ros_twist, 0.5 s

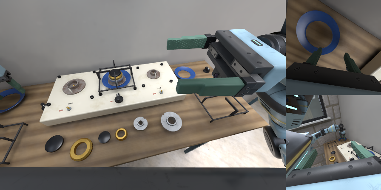R 357 -59 314, 2 100 -7, 100 -3 -2, 110. L 488 579 61, -1 1 -100, 47 -89 -1, 71. Base. Head 0 52. Camera 201 0 419, 62 0 -79, 0 -100 0

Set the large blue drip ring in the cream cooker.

right_twist: {linear: {x: 0.000, y: 0.000, z: 0.000}, angular: {x: 0.00, y: 0.00, z: 0.00}}
right_gripper: {position: 0.110}
left_twist: {linear: {x: -0.004, y: 0.112, z: 0.002}, angular: {x: 0.00, y: 0.00, z: 0.40}}
left_gripper: {position: 0.071}
cmd_vel: {linear: {x: 0.000, y: 0.000}, angular: {z: 0.000}}
head: {pan: 0.00, tilt: 0.00}
